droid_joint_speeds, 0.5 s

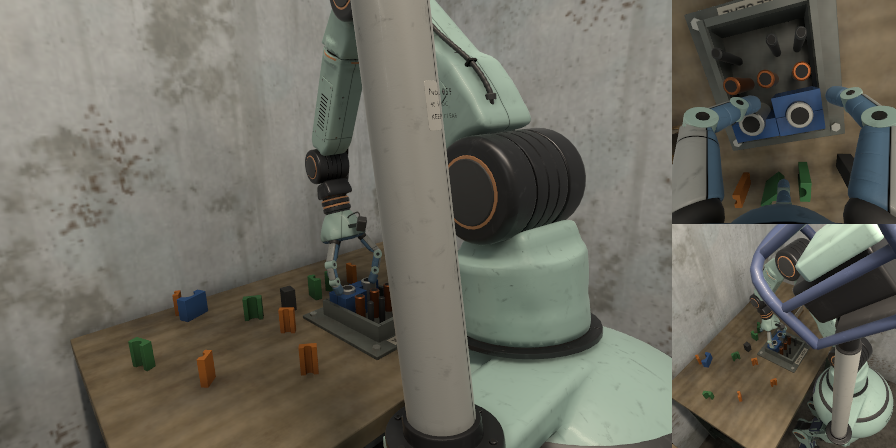R joints 11 29 114 -1 46 -59, 352 -85 76, -29 1 -96, 63 75 -18, 122, tips 0 -37 146, 51 29 147, -96 55 128. Torso joints 275. Base. Camera -265 431 397, 77 -59 -24, -62 -78 -6

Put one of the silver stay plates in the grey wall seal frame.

[0.44, -0.10, -0.05, 0.05, -0.12, 0.28, 0.14, 0.000, 0.000, 0.000, 0.000, 0.000, 0.000, 0.000, 0.000, 0.000, 0.000, 0.000, 0.000, 0.000]
